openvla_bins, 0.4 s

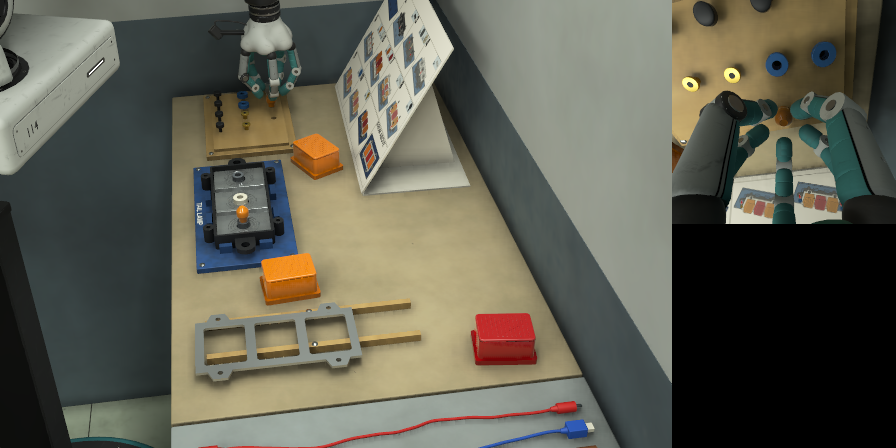R -130 -269 1891, 3 82 57, 85 -32 43, 32, tips 0 -24 147, 23 -7 146, 14 20 146, -14 19 147, -23 -7 147. Base. Camera 901, -3 -82 -57

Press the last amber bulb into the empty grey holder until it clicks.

129 138 135 128 128 128 52 128 128 128 128 128 128 128 128 128 128 128 128 128 128 128 128 128 128
